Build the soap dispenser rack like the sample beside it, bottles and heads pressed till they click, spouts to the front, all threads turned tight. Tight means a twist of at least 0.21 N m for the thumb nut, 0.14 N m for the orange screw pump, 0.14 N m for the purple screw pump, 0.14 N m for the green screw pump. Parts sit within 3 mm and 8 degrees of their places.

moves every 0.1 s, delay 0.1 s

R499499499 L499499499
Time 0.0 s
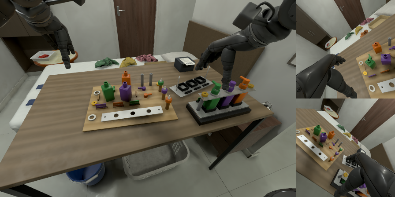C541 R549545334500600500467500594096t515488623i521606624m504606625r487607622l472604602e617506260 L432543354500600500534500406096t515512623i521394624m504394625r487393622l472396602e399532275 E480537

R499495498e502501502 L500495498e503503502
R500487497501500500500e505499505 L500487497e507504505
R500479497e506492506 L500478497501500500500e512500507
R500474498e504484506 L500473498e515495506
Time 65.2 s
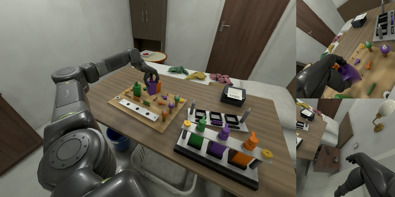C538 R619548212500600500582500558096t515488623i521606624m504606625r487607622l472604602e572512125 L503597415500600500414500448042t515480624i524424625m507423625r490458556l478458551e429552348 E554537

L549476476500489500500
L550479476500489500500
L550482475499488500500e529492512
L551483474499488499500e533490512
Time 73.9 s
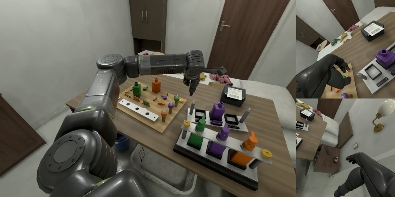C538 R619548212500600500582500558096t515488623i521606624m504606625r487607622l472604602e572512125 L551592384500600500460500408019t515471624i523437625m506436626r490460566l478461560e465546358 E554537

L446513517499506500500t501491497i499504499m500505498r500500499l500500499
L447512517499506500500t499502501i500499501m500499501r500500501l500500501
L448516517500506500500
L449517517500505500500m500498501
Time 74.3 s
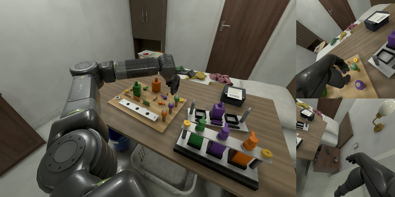C538 R619548212500600500582500558096t515488623i521606624m504606625r487607622l472604602e572512125 L529598391500600500452500412011t515466624i523440625m506439625r490460566l479461559e442549354 E554537

L449518516500505500500
L449519516500506500500
L451521516500506500500
L455524515500506500500
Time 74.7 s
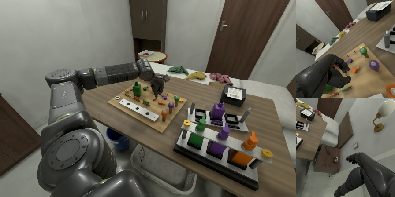C538 R619548212500600500582500558096t515488623i521606624m504606625r487607622l472604602e572512125 L508606398500600500445500416015t515468625i523439626m506438625r490460566l479461560e425553345 E554537

L464523512500505501500
L477520508500503501500
L489514504500502500500
hold
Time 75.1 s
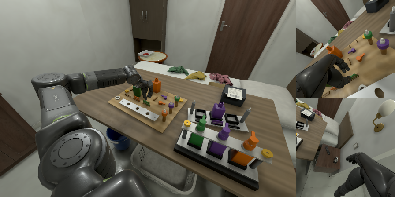C538 R619547212500600500582500558096t515488623i521606624m504606625r487607622l472604602e572512125 L494615402500600500440500420015t515468625i523439626m506438625r490460566l479461560e417553339 E554537

L500501500
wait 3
L502499500
L504499500
L504500500
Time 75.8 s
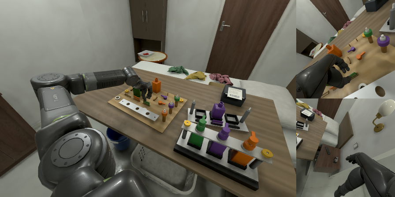C538 R619547212500600500582500558096t515488623i521606624m504606625r487607622l472604602e572512125 L494616403500600500440500420015t515468625i523439626m506438625r490460566l479461560e416553339 E554537

hold
hold
hold
L500503499
L500508499
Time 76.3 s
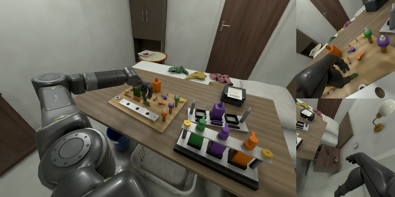C538 R619547212500600500582500558096t515488623i521606624m504606625r487607622l472604602e572512125 L494616403500600500440500420015t515468625i523439626m506438625r490460566l479461560e417553339 E554537

L500513499
L501514500t500496500i500504500m500503500
L501512500t500495499i500503499m500502499r500500499l500500499
L501507500t501491498i500505499m500504499r500500498l500500498
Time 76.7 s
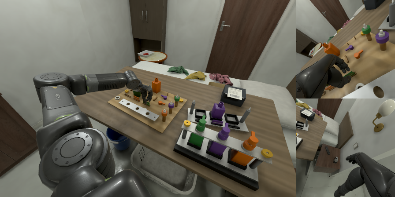C538 R619547212500600500582500558096t515488623i521606624m504606625r487607622l472604602e572512125 L494621402500600500440500420012t515466625i524441626m506440625r490460566l479461560e417553340 E554537

Lt500499500i500501500m500501500r500500499l501500500
Lt500497499i500502499m500502499l501500500
Lt500494498i499504499m500503499r500499498l500500498
Lt501491497i499505498m500505498r500500497l500500497
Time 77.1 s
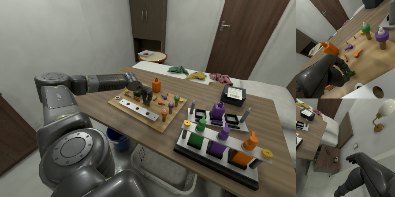C538 R619547212500600500582500558096t515488623i521606624m504606625r487607622l472604602e572512125 L494623402500600500440500420004t515461623i523444625m506442624r490460565l479461559e417553340 E554537

Lr500500497
Li499505499r500500497l501499498
Lr500500497l501499498
Ll501499498
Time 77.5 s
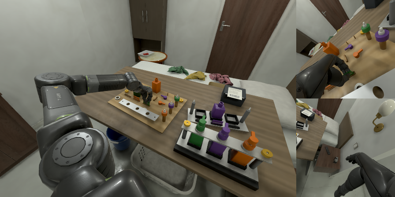C538 R619547212500600500582500558096t515488623i521606624m504606625r487607622l472604602e572512125 L494623402500600500440500420000t515460623i523445625m507444624r490459561l479460556e417553340 E554537

Lt501492497r500499497l500500498
Ll500500498
L501498500
L501493500t501493498r500499498l500499498
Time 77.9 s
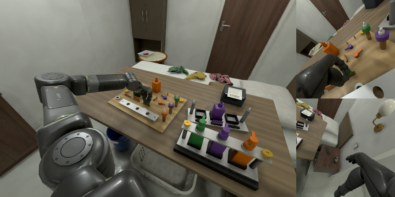C538 R619548212500600500582500558096t515488623i521606624m504606625r487607622l472604602e572512125 L494623402500600500440500420000t515460623i523445625m507444624r490459558l479460553e417553340 E554537

L502485499
L506473498501499500500
L512462495501498500500t501492497i500505498r499499499l500499499
L523458490500496500500
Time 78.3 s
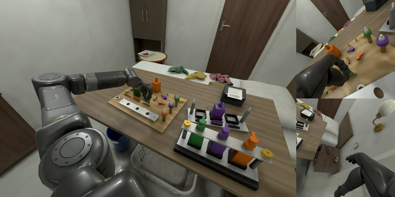C538 R619547212500600500582500558096t515488623i521606624m504606625r487607622l472604602e572512125 L495615402500600501441500419000t515460623i523445625m507444624r490458557l478459551e417553339 E554537

L533459486500496500500
L541464483500496500500
L545470482500496500500
L548475481500496500500
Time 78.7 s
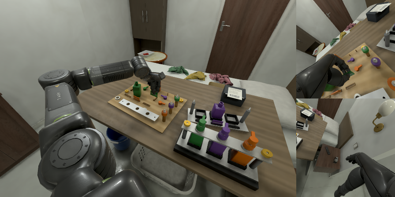C538 R619547212500600500582500558096t515488623i521606624m504606625r487607622l472604602e572512125 L508599396501600501445501416000t515460623i524446625m507444624r490457556l478458551e421552343 E554537

L549479480500496500500e536493521
L549483479500496500500e539490520
L550485479501496500500e543489519
L551488478501496500500
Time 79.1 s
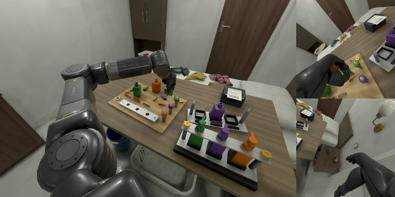C538 R619549213500600500582500558096t515488623i521606624m504606625r487607622l472604602e572512125 L528592388501600501451501413000t515460623i524446625m507444624r490457556l478458551e436551351 E554537

L551490478500496500500
L551492478500496500500
L551495478500496500500
L552497478501496500500e554492504
